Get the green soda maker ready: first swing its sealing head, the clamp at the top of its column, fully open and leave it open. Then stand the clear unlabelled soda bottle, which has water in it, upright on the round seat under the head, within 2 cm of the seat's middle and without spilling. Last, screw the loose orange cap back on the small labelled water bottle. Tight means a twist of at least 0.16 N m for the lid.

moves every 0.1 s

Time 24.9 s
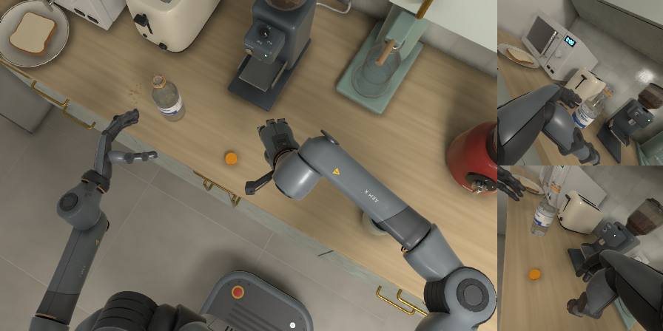C577 R504764320500600503476497597046t517516623i526578625m506578624r485579621e583708240 L428764330588522543544500410094t517508623i529398624m506398625r482398621e391742199

R452523506498492500500 L460506528502499497500
R452523505499492500500 L473507531502499497500
R458520504499493500500 L490508529
R467516504499495501500 L506507525500500499500
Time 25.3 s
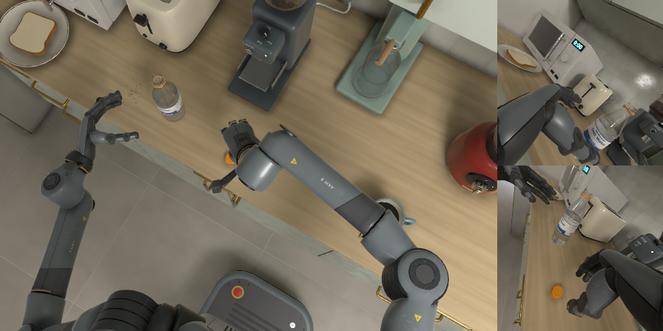C577 R487772322501600500466500594046t517516623i526578625m506578624r485579621e567713247 L418766341588518543544500410094t517508623i529398624m506398625r482398621e389746211

R480510502500497501500 L512504516
R492504500 L508502507
hold
R501499499500500500500
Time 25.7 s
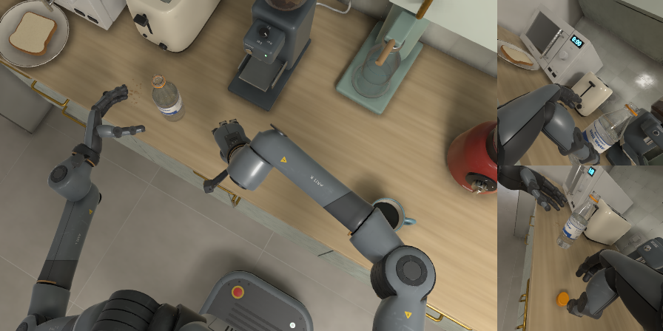C577 R481775323500600500463500593046t517516623i526578625m506578624r485579621e562714249 L421767346588518543544500410094t517508623i529398624m506398625r482398621e390748215

R501500500
hold
hold
hold
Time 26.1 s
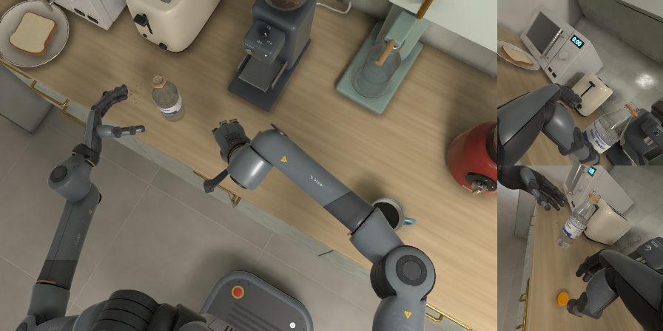C577 R481775323500600500463500593046t517516623i526578625m506578624r485579621e562714249 L421767346588518544544500410094t517508623i529398624m506398625r482398621e390748215

L501499499
hold
hold
hold
R501509500t500502500i500499500r500499500 L509503504t500493501i499507501m500505500r500504500
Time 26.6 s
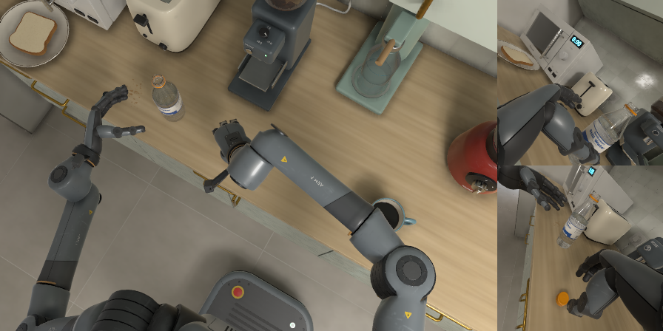C577 R481775323500600500463500593046t517516623i526578625m506578624r485579621e562714249 L421767345588518544544500410094t517508623i529398624m506398625r482398621e390748215

R502519499t500507500i500497500m500498500 L518506508
R503528499t500502500i500499500m500499500 L526510512m500505500r500504500
R503531500t500499500r500499500 L530511514t500497500i500501500m500501500r500504500
R502529499 L530510514t500489501i500504500m500503500
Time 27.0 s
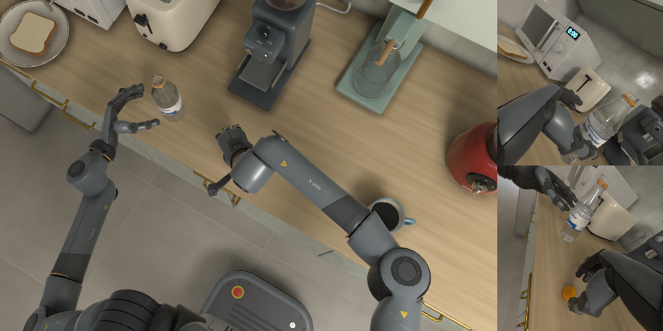C577 R483786322500600500463500593042t517519624i526577625m506577624r485578621e561719248 L432771350588518544544500410081t517501624i528405625m506403625r483403621e393753220

R500522499e496514497 L527507513t500499500i500499500m500501500
R500516499 L525504511t500502500i500500499m500502500
R500510500 L523502510
R500505500 L518501508
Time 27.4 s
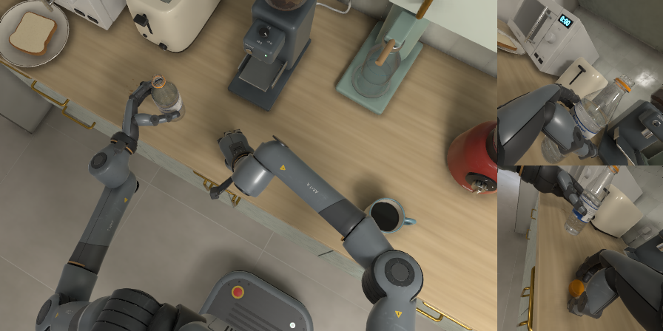C577 R483793322500600500463500593043t517517623i526577625m506577624r485577621e560723247 L443773355588518544544500410078t517500624i528406625m506405625r483405621e397758226

L512501506i500499500
L506501503
L501500501
hold
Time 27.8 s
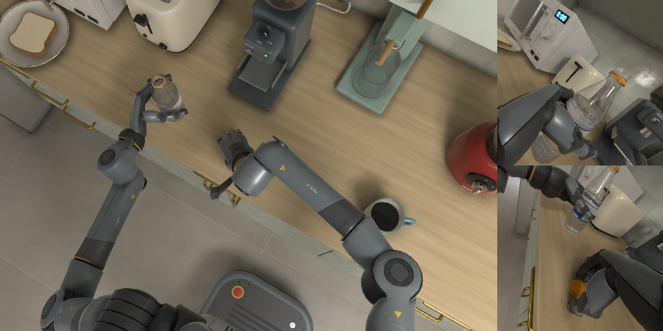C577 R483793322500600500463500593044t517517623i526577625m506577624r485577621e559724247 L446773357588518544544500410080t517501624i528405625m506405625r483405621e398759227

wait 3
Rm500500501 L500501501
hold
Rt499500500
hold
hold
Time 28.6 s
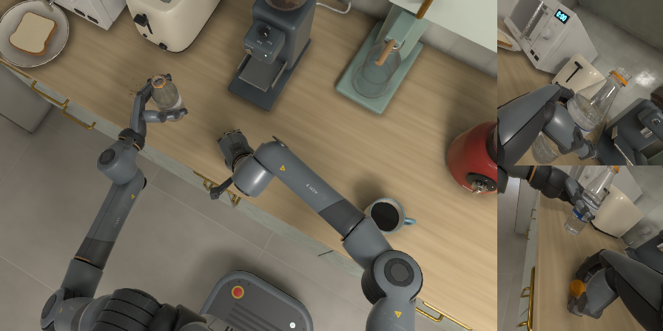C577 R482793322500600500463500593044t517517623i526577625m506577625r485577621e559724247 L446773357588518544544500410080t517501624i528405625m506405625r483405621e398759228

R499502499t500505500i500495500m500495500r500495500 Lt500497499i499506500m500505500r500504500
hold
Rm500495500r500495500 Lt500497500i499506500m500505500r500504500
Rt501505500i500495500m500495500r500495500 Lt500494500i499506500m500505500r500504500
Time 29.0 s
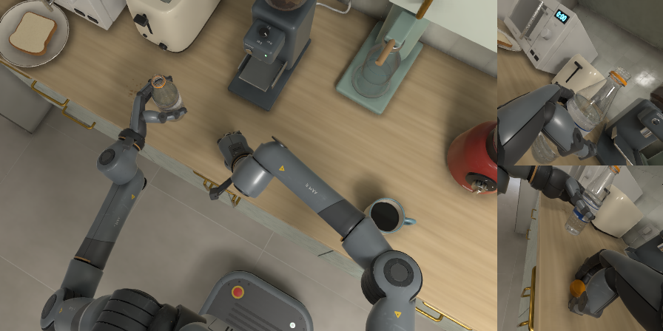C577 R482793322500600500463500593037t516519624i526572625m506572625r485572621e559723247 L446773357588518544544500410071t517498623i527411625m506410625r483409621e398759228

Rm500495500r500495500 Lt500494500i499506500m500505500r500504500
Rt501505500i500495500m500495500r500495500 Li499505500m500505500r500504500
Rt501506500i500495500m500495500r500495500 Lt500495500i499505500m500505500r500504500
Ri500495500m500495500r500495500 Lt500495500i500505500m500505500r500504500
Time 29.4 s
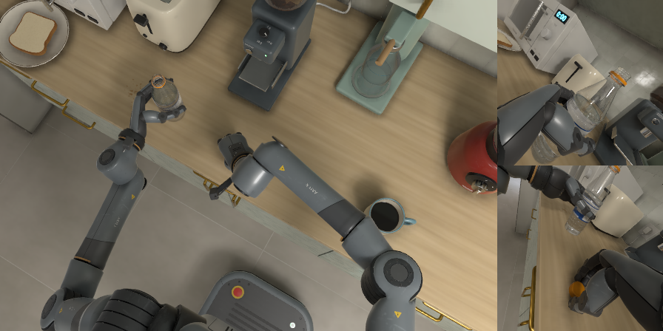C577 R482793322500600500463500593029t516520624i525566625m506566625r486566621e559723247 L446773357588518544544500410057t517491623i527418625m506416625r484414621e398759228

Rt501507500i500495500m500495500r500495500 Lt499495500i500505500m500505500r500504500
Rt501504500i500495500m500495500r500495500 Lt499496500i500505500m500505500r500505500
Rt501507498i500498499m500499499r500495500 Lt500496500i500501500m500505500r500505500
Rt502518496i500494498m500497498 Lt500496500i500499500m500505500r500501500
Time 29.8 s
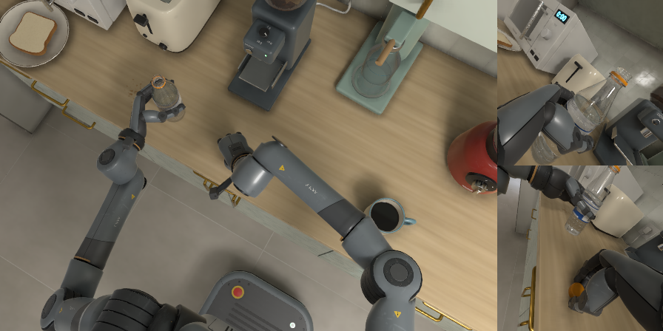C577 R482793322500600500463500593026t516521624i525563625m506563625r486560621e559723247 L446773357588518544544500410049t517487623i526422625m506422625r484418621e398759228

R500502500t503528492i499489496m500495497 Lt500501500m500505500r500499500
Rt503529491i499487495m500493497 Lt500495500i500504500m500501500r500501500
Rt503527492i499485495m500491497r500499500 Lt501484498i499510499m500503499
Rm500490497 Lt502474495i499515498m500505498r500504499
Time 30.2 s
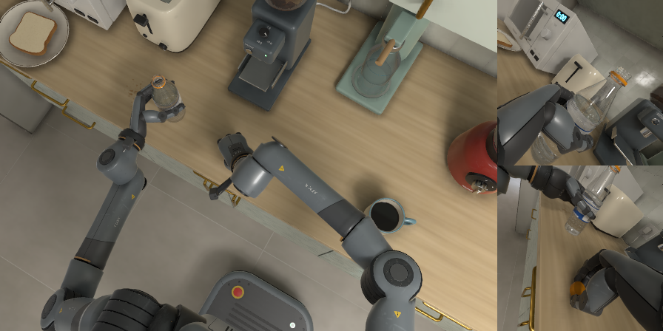C577 R482793322500600500463500593022t516525623i525563624m506564624r486558621e559724247 L446773357588518544544500410044t517485623i526424624m506423625r484418621e398759228

Lt502474495m500507498r500504499
Lt502475495i499514498m500509498r500505499
R500499500t504528491i499484494m500490496 Lt502473494i499515497m500510498
R500488500t504530490i499483494m500489496 Lt502471493i499516496r500505500
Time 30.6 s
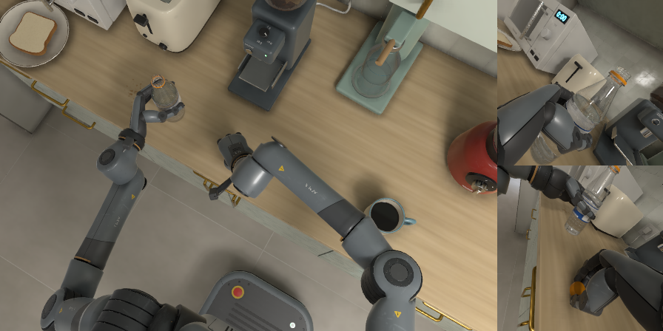C577 R482793322500600500463500593022t515525623i525563624m506564625r486558621e559723247 L446773357588518544544500410041t517483623i526426624m506424624r484419621e398759228

R500473501 L499499501i499516497
R500458500 L500491500r500505500
R501448500 L501482498
R500444499 L507477490501502499500
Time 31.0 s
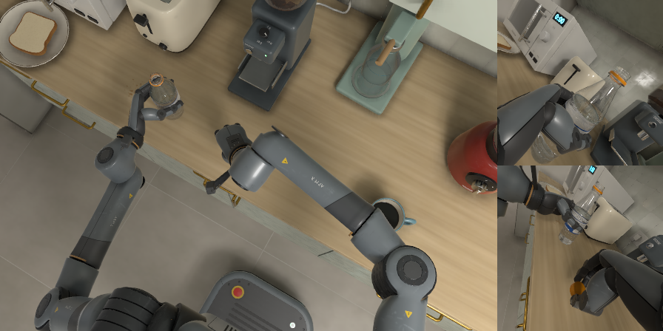C577 R482774323500600500463500593022t515525623i525563624m506564625r486558621e563715248 L446769357588518543544500410040t515482623i526427624m506424625r484419621e396757228

R501444499e505477503 L513479479501504500500
R501445498t506530490m500488495 L520487467500506500500
R501445499 L526495458500508500500t505471493i499515497m500510497
R500446499 L528499454500509500500
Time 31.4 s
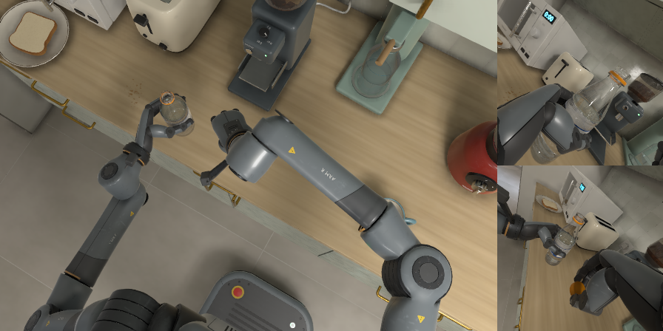C577 R482750322500600500463500593022t516525623i525563625m506564625r486558621e565705249 L455765341592517535535500407040t516482623i526427624m506425625r484419621e393753219

R502447499 L529499454500510500500e502495472
R510453495501501498500 L529500455500510500500e503495473
R521463491503502497500 L529501456500510500500e502493475
R535476485505504496500 L532500457500510500500e501493479
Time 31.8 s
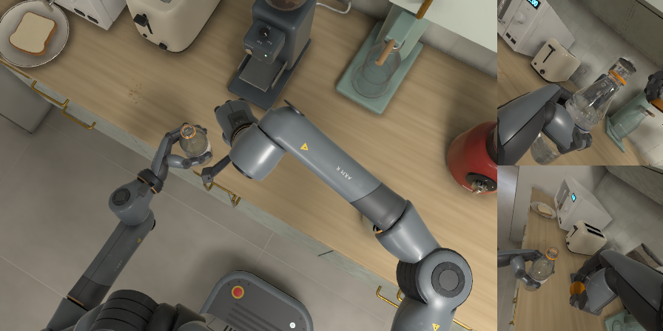C577 R486733320502600503465498594022t516525623i525564625m506564625r486558621e569694248 L466766324596517523524500403040t516482623i526427624m506425625r484419621e394750207

R545486480505506495500 L534499459500510500500e500493483
R549493475503508496500 L536500463501510500500e499495490
R548497472501509498500 L538500467500510500500e499497497
R546499470499510500500 L541501471500510501500e498500504
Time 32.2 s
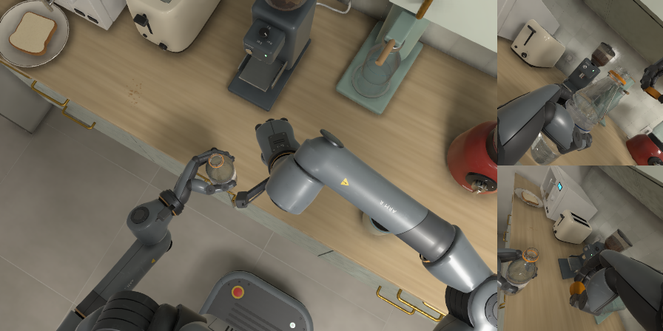C577 R509728309508599508477494597022t516525623i525564625m506564625r486558621e586691239 L484766305598517508508500400040t516482623i526427624m506425625r484419621e394749202

R544500468497511501500 L543500474500510501500
R542501464496512503500e534504468 L546500478500511500500
R538501463496512505500 L548500481500511500500
R530502469496510505500 L551501484500511500500
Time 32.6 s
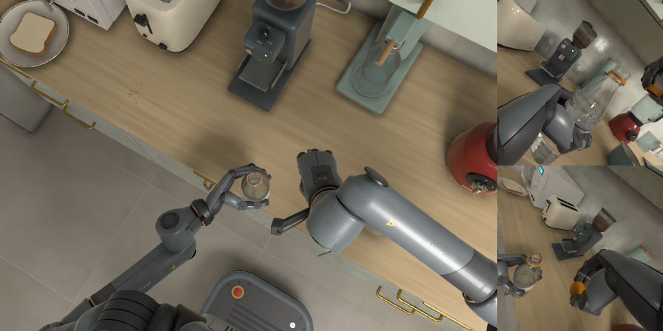C577 R526728293503600503494497600022t516525623i525564625m506564625r486558621e601692225 L505767295598517492492500400040t516482623i526427624m506425624r484419621e394752210

R521501477497508504500 L552500486500511500500
R510501488498505503500 L552500488500511501500
R503501496 L550501488500510501500
R500501500499500500500 L541501491500508501500
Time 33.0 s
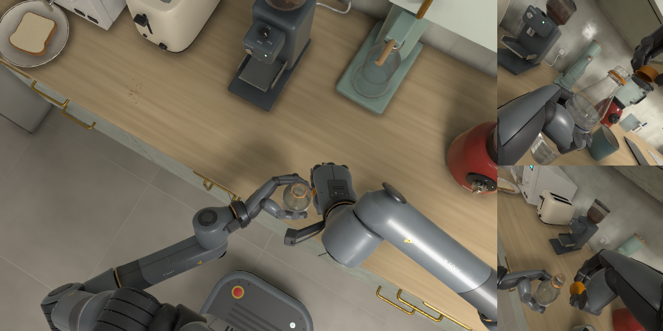C577 R530729289500600501500499600022t516525623i525564625m506564625r486558621e606692218 L527767289596517477477500403040t516482623i526427624m506425624r484419621e398759230

L529500493500506501500
L515499496
L504499498500501500500
hold
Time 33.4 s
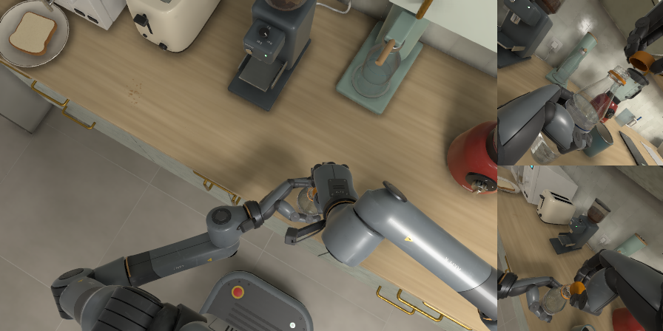C577 R530729289500600500500500600022t516525623i525564625m506564625r486558621e606692218 L532767288595517473473500404040t516482623i526427624m506425624r484419621e401761238

hold
R495506502
R493512504
R494509503
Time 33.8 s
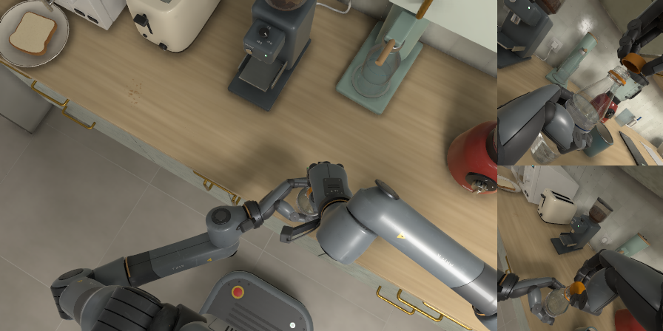C577 R528732290500600500500500600022t516525623i525564625m506564625r486558621e605693220 L532767288595517473473500404040t516482623i526427624m506425624r484419621e401761238

R498503500
hold
hold
hold
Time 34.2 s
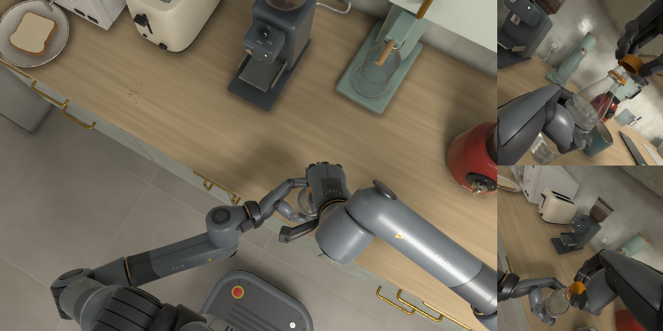C577 R528732290500600500500500600022t516525623i525564625m506564625r486558621e605694220 L532767288595517473473500404040t516482623i526427624m506425624r484419621e401760238

hold
R500502501
R501504501
R501505500
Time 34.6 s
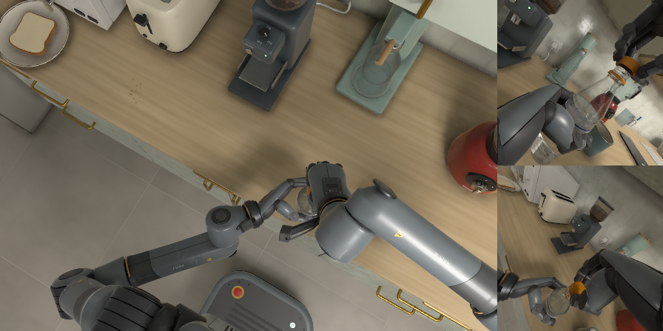C577 R528733290500600500500500600022t516525623i525564625m506564625r486558621e605694220 L532767288595517473473500404040t516482623i526427624m506425624r484419621e401760238

R501505500 L500499500
R501503501
R501501503
R499500502
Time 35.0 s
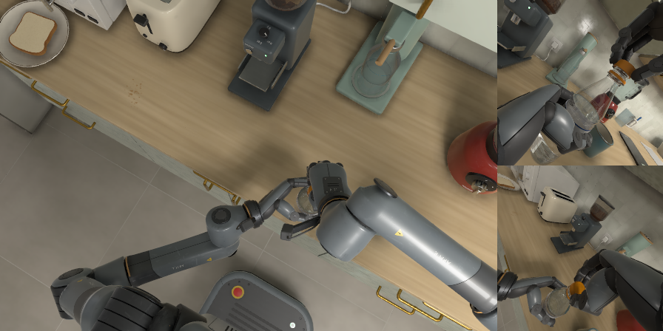C577 R528735291500600500500500600022t516525623i525564625m506564625r486558621e605695220 L532767288595517473473500404040t517482623i526426624m506425624r484419621e401760238

R496500500
R496500498
R497500496t503530490i499482493
R499500494 L500499499501500501500
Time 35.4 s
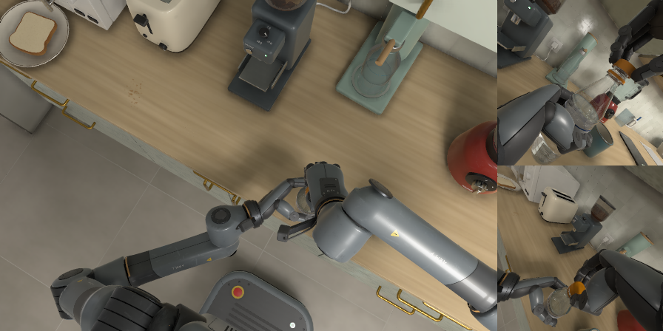C577 R527735290500600500500500600022t515525623i525563624m506564625r486558621e604695221 L532767288595517473473500404040t516482623i526427624m506425624r484419621e401761238

R501500495
R503500497
R505500499
R504500501
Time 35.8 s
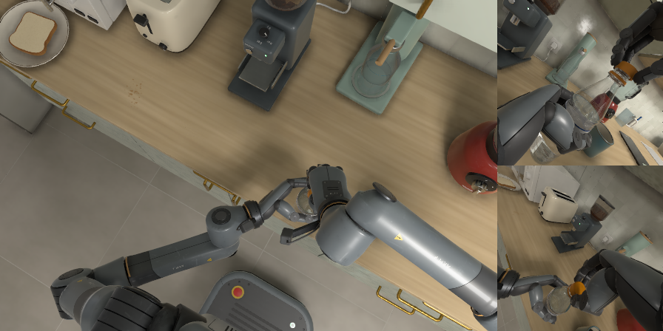C577 R528735289500600500499500600022t515525623i525563624m506564625r486558621e605695219 L532767288595518474473501404040t516482623i526427624m506425624r484419621e401760238

R503500503t506530490m500487494
R501500504
R498500503
R497501500
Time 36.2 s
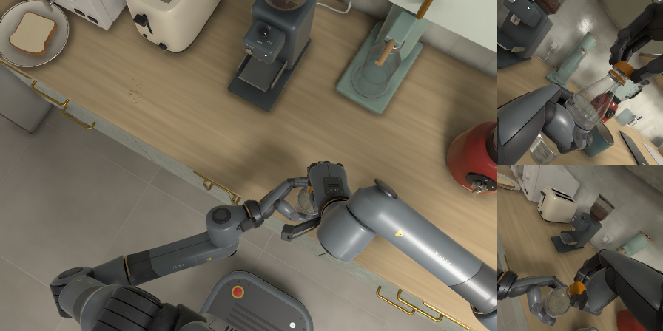C577 R529735291500600500500500600022t516525623i525563624m506564624r486558621e605695220 L532767288595518473473500404039t517482623i526427624m506425624r484420621e401760239

R497501497 Lr500506499
R498501497
R499501498 L500499499500500500500
R500502499 L500499500
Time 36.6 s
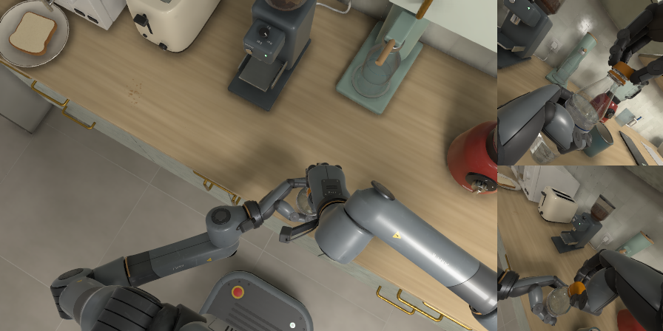C577 R528736290500600500500500600022t516525623i525563624m506564624r486558621e605695220 L532767288595518473473500404039t516482623i526427624m506425624r484419621e401760238

R500501500
hold
hold
R500501499499518500500t505532489i499481493
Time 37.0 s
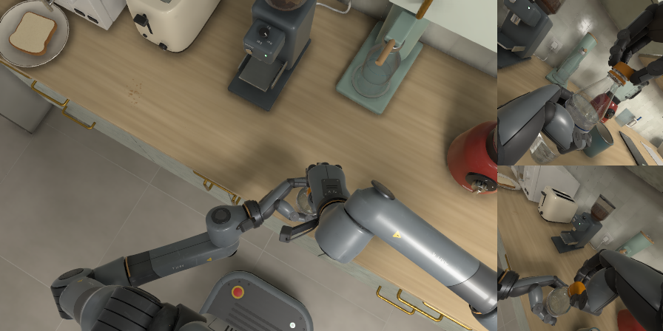C577 R528736290500600500503500600022t516525623i525563624m506564624r486558621e605695220 L532767288595517473473500404039t516482623i526427624m506425624r484419621e401761238

R501501499499536500500t505534487m500487494
R500501500500543499500t505535487i498480492
R499502500499543499500
R500502500499544499500e468481528
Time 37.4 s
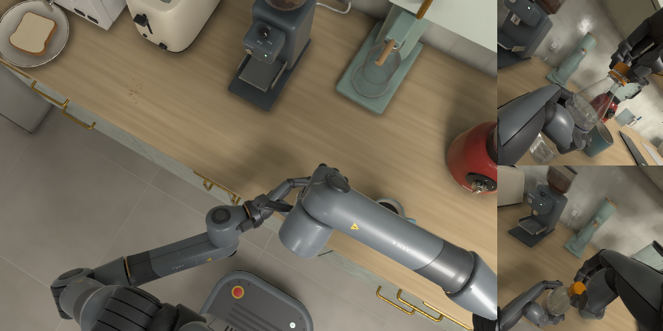C577 R528736290499600500561501580022t515525623i525563624m506564624r486558621e596691230 L532768288595517473473500404039t516482623i526427624m506425624r484419621e401761238

R501502499499544499500e466467523
R502501498499543499500e465461517 Lt506472493i499514498r500506499
R501501498499544499500e463464514
R501502498500544499500e463469511
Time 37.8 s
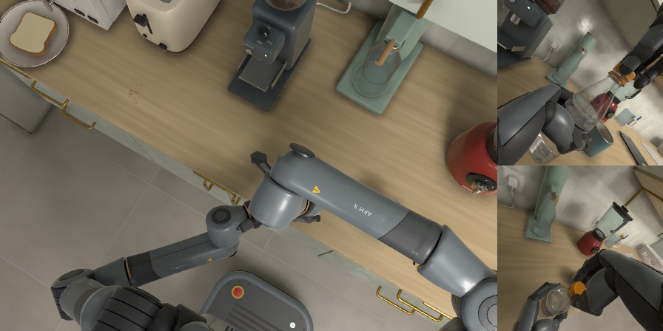C577 R529736290500600500596500527022t515525623i525563624m506564624r486558621e581676238 L532768288595517473473500404039t516482623i526427624m506425624r484419621e401761238

R501502498500544499500e465473508
R501502498499544500500e466477506
R501502498499543500500e469481504
R501502498500543500500e471484503
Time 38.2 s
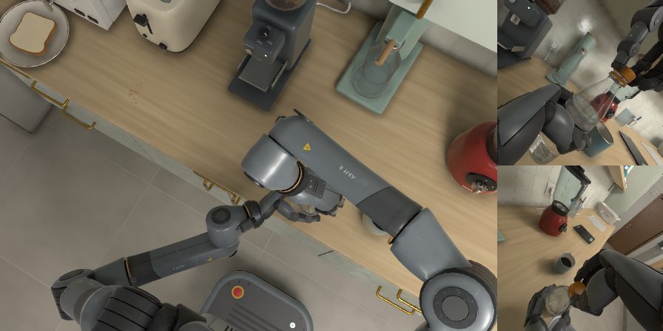C577 R529736289500600500593500464022t515525623i525563624m506564624r486558621e567666241 L532768288595517473473500404040t515482623i526427624m506425624r484419621e402761238

R500502499500543500500e475487501
R500501499500544500500e484497503
R499501499500544500500t507535487
R500502498500544501500 Lt507471493r499505499
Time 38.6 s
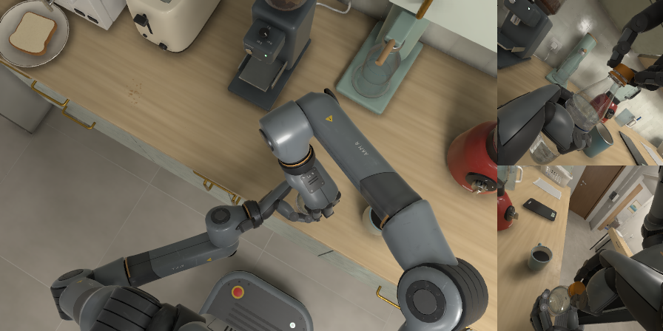C577 R529736289501600500552500415022t515525623i525563624m506564624r486558621e560664242 L532767288595517473473500404039t516482623i526427624m506425624r484419621e402760238

R500503498500543501500e512512503
R500502498499543500500
R499501498499544500500
R499501499500543501500
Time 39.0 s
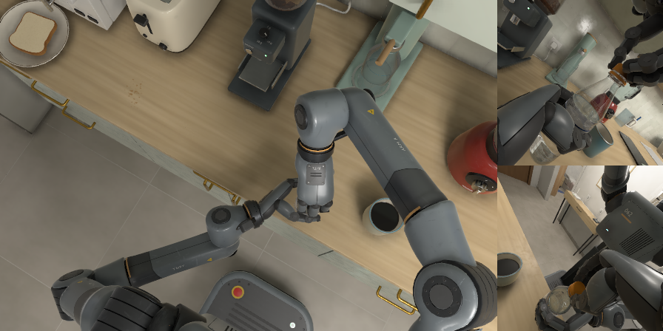C577 R529736289500600500491500400022t515525623i525563624m506564624r486558621e566668242 L532767288595517473473500404039t516482623i526427624m506425624r484419621e402761237

R499502499500543501500
R499502499500543500500
R499501499500544500500
R499501499500544501500
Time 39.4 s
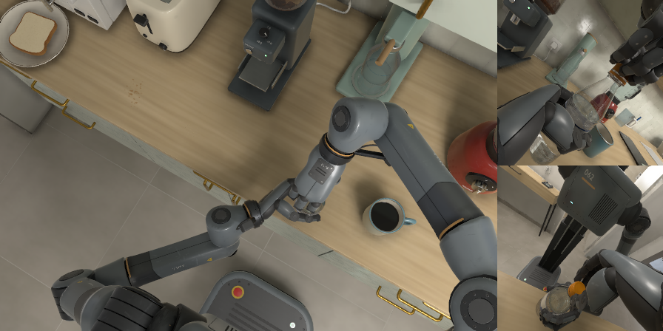C577 R529736289501600500439501420022t515525623i525563624m506564624r486558621e578668237 L532767288595517473473500404039t516482623i526427624m506425624r484419621e402760237

R499501499500541501500
R499501499499526501500
hold
hold
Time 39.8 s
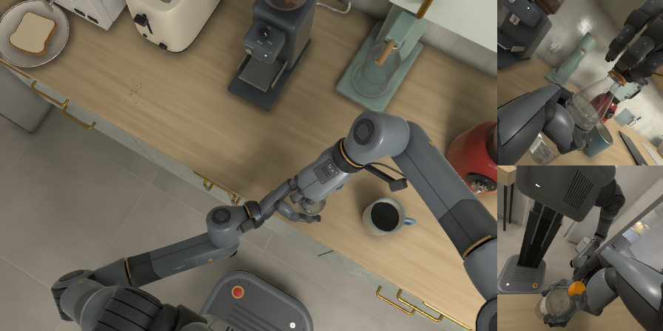C577 R528736289500600500414500450022t515525623i525563624m506564624r486558621e585667231 L533767288595517473473500404039t516482623i526427624m506425624r484419621e402760237

hold
R499501499501514500500
R500501499501527500500
R500501498500532500500
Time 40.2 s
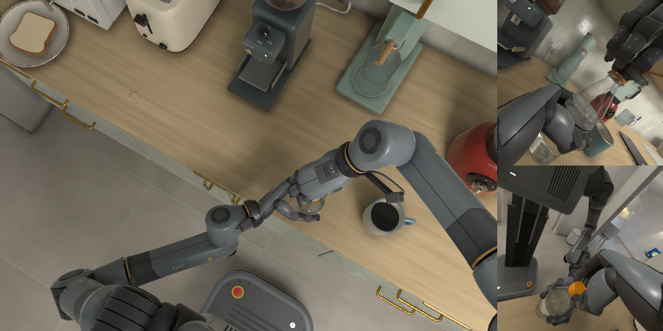C577 R528736289500600500406500467022t515525623i525562624m506564624r486558621e589665227 L532767288595517473473500404039t516482623i526427624m506425624r484419621e402760237

R500501499500533500500t508535487m500487495e512488478
R499501501500534500500 Li499514497r499505499
R499501501500534501500 Li499514497r499505499
R499501500500533501500t511535487m500485494 Li499514497r499505499
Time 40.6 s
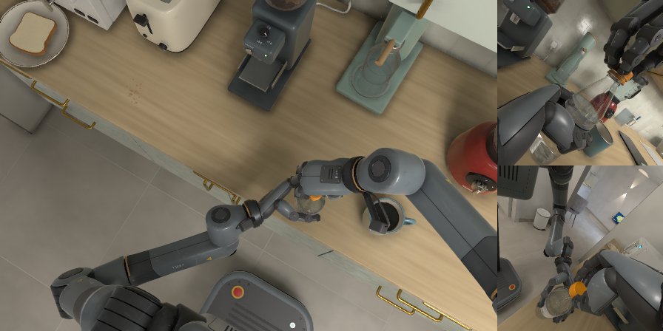C577 R528737289500600500402500521022t512525623i525562624m506565625r486558621e593660218 L532767288595517473472500404039t517482623i526427624m506425624r484420621e401760238

R500501500500533500500 Li499514498r499505500
R501501500500534500500t514535487 Li499514498r499505500
R501501501501532500500 Lt504477495i499514498r499505500
R501501501501520500500t512536486i499484494 Lt503478495i499515497r499505499
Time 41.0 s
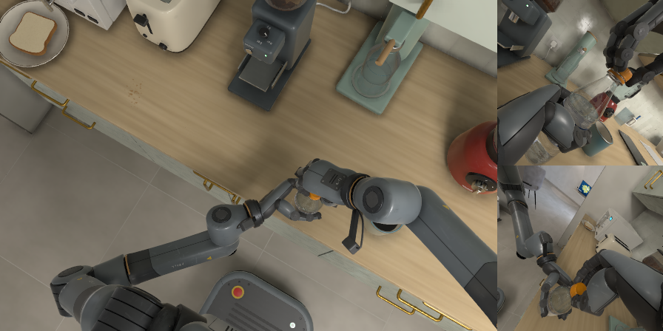C577 R527737289499600500421499561021t513524623i525559623m506565625r486558621e591651211 L533767288594517472472499404033t519477622i526427624m506430623r485423621e401760239

R501501500500508499500 Lt502478495r499505499
hold
Rt506533487i499489496m500483493
Rt504526492i499492497m500487495
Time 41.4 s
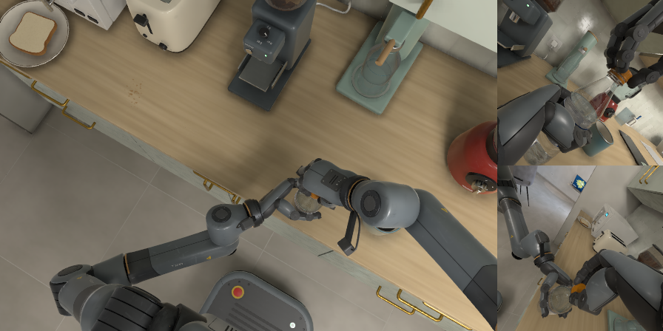C577 R528737289500600500423500564018t519527623i524557623m506565625r486558621e590649210 L533768288594518472472499404032t519477622i526428623m506430623r485424620e401760240

R500501500t501509498i500497499m500495499
Rt500499500i500501500m500501500r500501500 Lt500477495i499514498r499504500
Rt500499500r500502500
R501501500500500500500t500499500i500502500m500502500r500503500
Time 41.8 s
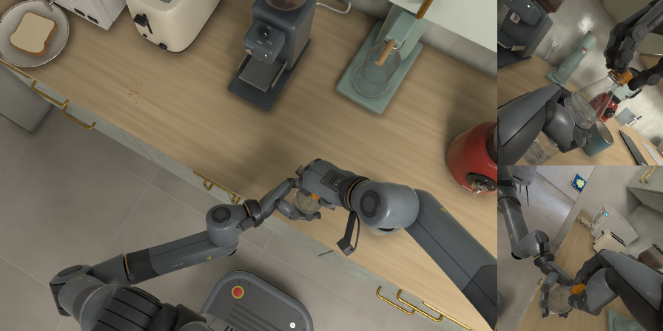C577 R527737289500600500423500564022t518523624i525558623m506567625r486559621e590649210 L532767288595518473473499404032t518477622i526427624m506430623r485425621e401760240

Rt500499499i500503500m500503500r500503500
Rt500496499i501509501m500506500r499507500
Rt499492500i502518502m500509500r499514500
Rt498492500i502519501m500507500r499514500 Li500515497r499504499
